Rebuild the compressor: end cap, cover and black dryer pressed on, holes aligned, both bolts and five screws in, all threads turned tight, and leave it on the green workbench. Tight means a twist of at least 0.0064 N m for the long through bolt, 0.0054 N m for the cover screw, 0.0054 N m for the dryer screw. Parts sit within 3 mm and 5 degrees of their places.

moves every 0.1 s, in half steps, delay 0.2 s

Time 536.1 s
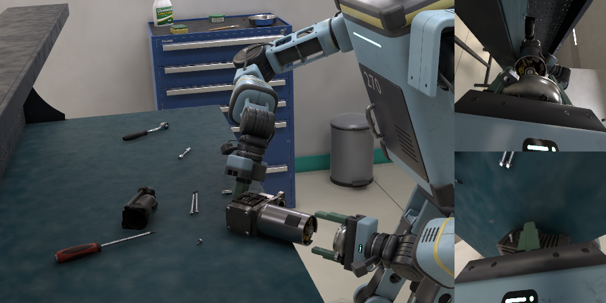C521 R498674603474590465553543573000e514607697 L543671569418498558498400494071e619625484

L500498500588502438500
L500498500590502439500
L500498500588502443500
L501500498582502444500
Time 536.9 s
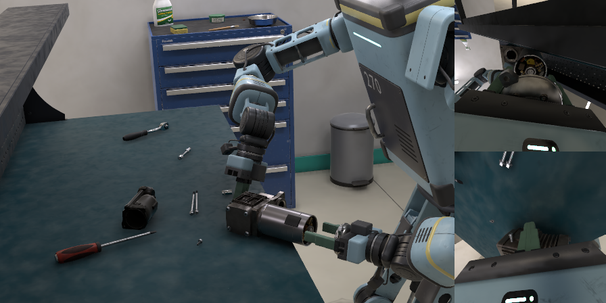C521 R498674603474590465553543573000e514607697 L543670569419498558442491419071e613623482

hold
hold
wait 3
L499500502502500501500
L496500502
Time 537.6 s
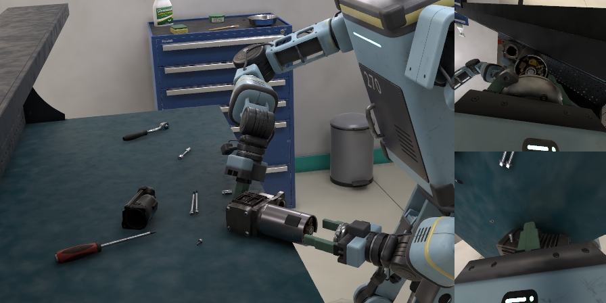C521 R498674603474590465553543573000e514607697 L543670569419498559441504419071e613623482

L493502503502498501500
L492502505
L491500507
L491498507
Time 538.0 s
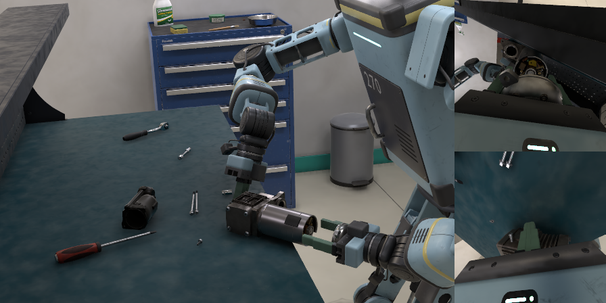C521 R498674603474590465553543573000e514607697 L541671570418497558442504419071e612624483

L492500505
R500500500500500500500 L500500500
hold
hold
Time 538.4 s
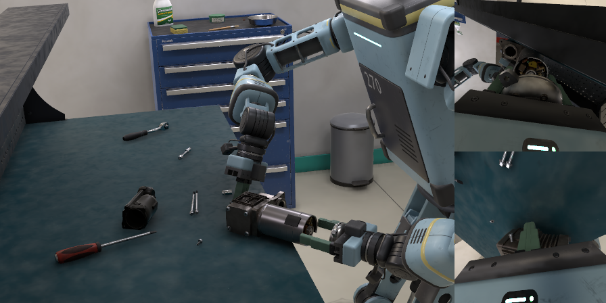C521 R498674603474590465553543573000e514607697 L541671570418497557443504418071e612625484

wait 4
L501500498
L501500498498502499500
L497500501
L493500503
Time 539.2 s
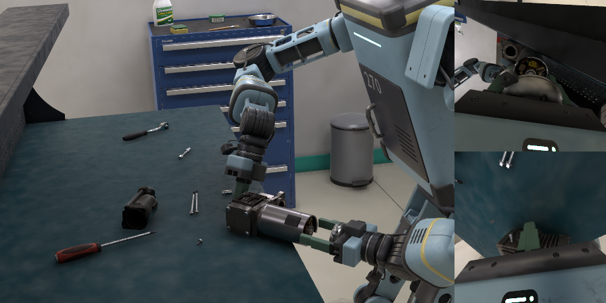C521 R498674603474590465553543573000e514607697 L541671570419497558442504419071e612624483

L492500505
L492500505
L493500503
hold
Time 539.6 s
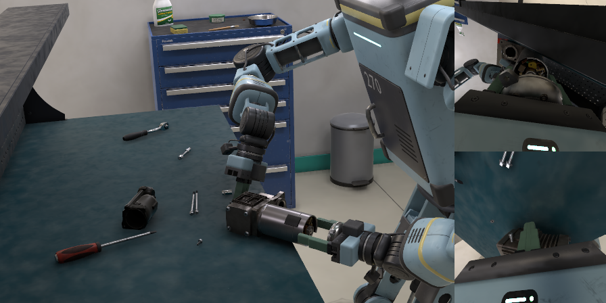C521 R498674603474590465553543573000e514607697 L539671571419498559441504419071e611625484

hold
hold
L489500510
L476498516
L471498518
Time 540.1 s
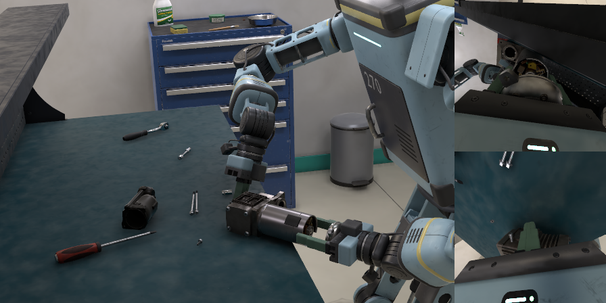C521 R498674603474590465553543573000e514607697 L539671571419498558441504419071e610626484

L473498519
L473500521
L474500520500498500500
L485500510
